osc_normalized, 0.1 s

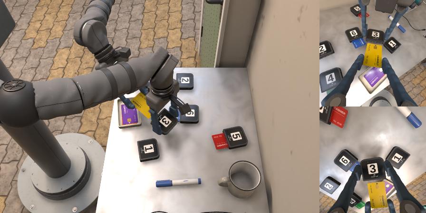R 661 -64 891, 3 -2 -100, -49 -87 0, 69. L 555 -6 911, 57 -32 -76, -49 -87 0, 53. Camera 778 -561 1702, -15 55 -82, 98 19 -5

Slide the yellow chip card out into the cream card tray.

[0.000, 0.000, 0.000, 0.000, 0.000, 0.000, 0.04, -0.001, 0.005, 0.001, 0.000, 0.000, 0.000, 0.24]
